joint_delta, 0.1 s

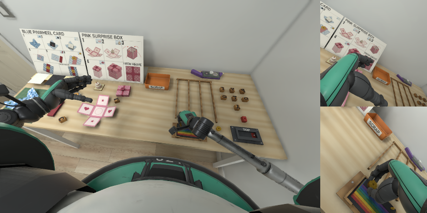R joints 10 41 -54 120 3 -64 49, 351 -77 45, 1 0 -100, 96 27 1, 16, tips 14 32 124, 24 61 125, 6 65 125, -10 43 56, -22 41 51. L joints -32 14 43 130 91 -57 21, 349 321 285, 43 -84 -34, -90 -44 -4, 96, tips 15 12 123, 21 -106 124, 4 -106 125, -13 -107 122, -28 -104 102. Torso joints 372. Base. Camera 80 9 618, 55 7 -84, 12 -99 0

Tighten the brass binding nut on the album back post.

R474458514496429432576485t503526489i498488496m499484493r500499500l500500500 L499500499502497501502500 B500500500
